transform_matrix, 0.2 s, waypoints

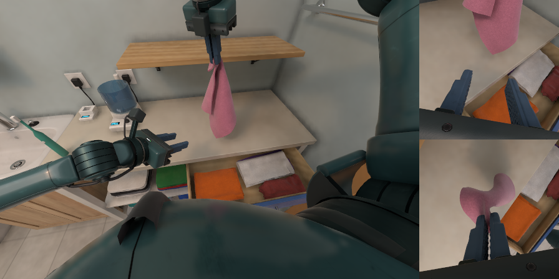R 506 -191 1253, 15 -23 -96, -80 -60 2, 5. L 404 -33 1070, 45 -74 -50, -86 -51 -1, 45. Base. Head -20 49. Camera 103 -27 1399, 62 -23 -75, -34 -94 0
right matrix: 0.583 -0.799 0.147 0.506 -0.765 -0.601 -0.231 -0.191 0.273 0.022 -0.962 1.253; gripper: 0.005
left matrix: 0.249 -0.859 0.446 0.404 -0.439 -0.511 -0.739 -0.033 0.863 -0.012 -0.504 1.070; gripper: 0.045
base: 0.000 0.000 0.000
head: -0.350 0.849

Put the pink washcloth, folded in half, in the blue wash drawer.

right matrix: 0.504 -0.853 0.135 0.505 -0.819 -0.521 -0.239 -0.189 0.275 0.010 -0.962 1.253; gripper: 0.004
left matrix: 0.248 -0.855 0.455 0.408 -0.427 -0.519 -0.741 -0.038 0.870 -0.010 -0.494 1.074
